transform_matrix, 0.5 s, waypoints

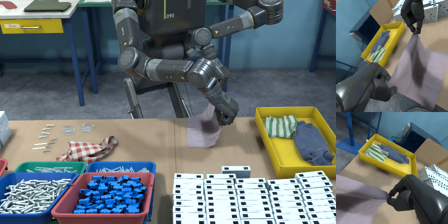R 588 -91 117, -19 -3 -98, 59 80 -13, 0, tips 15 41 125, 19 53 126, 7 45 63, -10 43 56, -22 41 51. L 388 -2 116, -9 -10 -99, -86 -50 13, 0, tips 15 -39 124, 17 -53 125, 6 -45 63, -10 -43 56, -22 -42 51. Base. Camera 1429 -704 808, -76 36 -53, 44 90 -1
right matrix: -0.787 0.588 -0.186 0.588 0.603 0.798 -0.026 -0.091 0.133 -0.133 -0.982 0.117; gripper: 0.000; thumb: 0.015 0.041 0.125; index: 0.019 0.053 0.126; middle: 0.007 0.045 0.063; ring: -0.010 0.043 0.056; little: -0.022 0.041 0.051
left matrix: 0.509 -0.856 -0.093 0.388 -0.860 -0.501 -0.098 -0.002 0.038 0.130 -0.991 0.116; gripper: 0.000; thumb: 0.015 -0.039 0.124; index: 0.017 -0.053 0.125; middle: 0.006 -0.045 0.063; ring: -0.010 -0.043 0.056; little: -0.022 -0.042 0.051
base: 0.000 0.000 0.000

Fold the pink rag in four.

right matrix: -0.784 0.586 -0.204 0.601 0.606 0.793 -0.053 -0.061 0.131 -0.166 -0.977 0.095; thumb: 0.017 0.056 0.119; index: 0.019 0.038 0.120; little: -0.021 0.041 0.051
left matrix: 0.511 -0.851 -0.122 0.402 -0.859 -0.498 -0.119 0.028 0.041 0.165 -0.985 0.095; thumb: 0.017 -0.050 0.120; index: 0.019 -0.043 0.121; middle: 0.006 -0.045 0.062; little: -0.021 -0.041 0.051
